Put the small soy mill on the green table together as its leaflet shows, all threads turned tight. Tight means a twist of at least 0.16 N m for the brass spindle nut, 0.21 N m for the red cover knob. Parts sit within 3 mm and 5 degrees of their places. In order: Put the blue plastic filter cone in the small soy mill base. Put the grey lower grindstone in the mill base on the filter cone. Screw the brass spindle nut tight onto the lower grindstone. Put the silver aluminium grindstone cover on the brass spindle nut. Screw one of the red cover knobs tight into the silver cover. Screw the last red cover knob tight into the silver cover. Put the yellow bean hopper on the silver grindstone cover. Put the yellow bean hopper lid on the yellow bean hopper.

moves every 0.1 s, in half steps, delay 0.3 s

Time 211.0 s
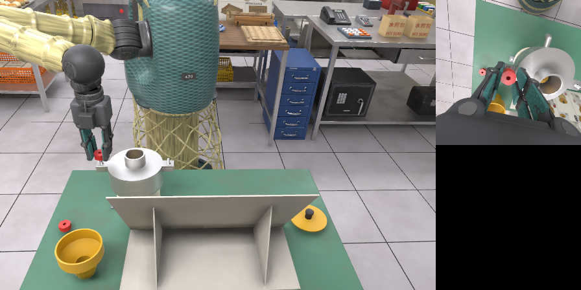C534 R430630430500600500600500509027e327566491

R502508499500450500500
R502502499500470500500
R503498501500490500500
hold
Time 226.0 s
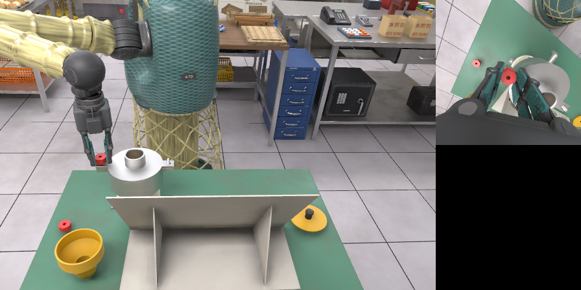C534 R429633430500600500598500518027e326568491

R503500501500606500500e505486503
R503500501500606500500
R503500501500606500500e505486503
R503500501501604502500
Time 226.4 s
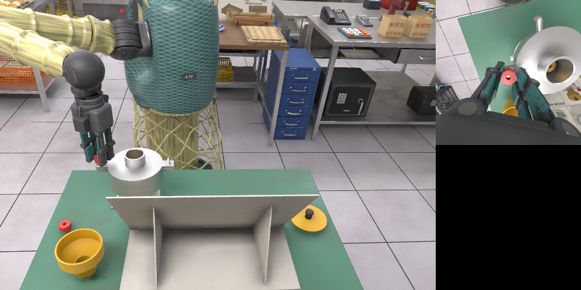C534 R429633430500600500582500443027e327566492

R503500501501604502500e506486500
R503500501498604501500
R503500501498604501500
R503500501500604500500e507484502
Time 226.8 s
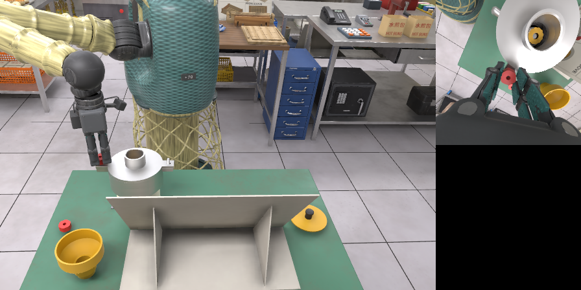C534 R429633430500600500517500402027e328562492

R503500501500604500500
R503500501498604501500e506482505
R503500501498606501500
R503500501500606500500e508480504
